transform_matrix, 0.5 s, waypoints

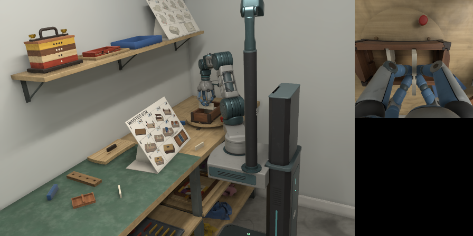R 440 -420 137, 2 2 -100, 71 70 3, 12, tips 0 -15 156, 16 0 156, 0 16 156, -15 0 156. Base. Camera -485 1410 817, 50 -79 -35, -86 -51 -9
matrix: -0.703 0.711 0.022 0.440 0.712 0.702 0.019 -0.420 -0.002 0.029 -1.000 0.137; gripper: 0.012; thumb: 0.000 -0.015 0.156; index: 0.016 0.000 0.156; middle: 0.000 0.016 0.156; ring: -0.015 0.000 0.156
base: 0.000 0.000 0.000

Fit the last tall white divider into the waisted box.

matrix: -0.703 0.711 0.022 0.440 0.711 0.703 0.019 -0.420 -0.001 0.029 -1.000 0.124; gripper: 0.000; thumb: 0.000 0.012 0.138; index: -0.025 0.000 0.122; middle: 0.001 -0.025 0.121; ring: 0.025 0.000 0.124
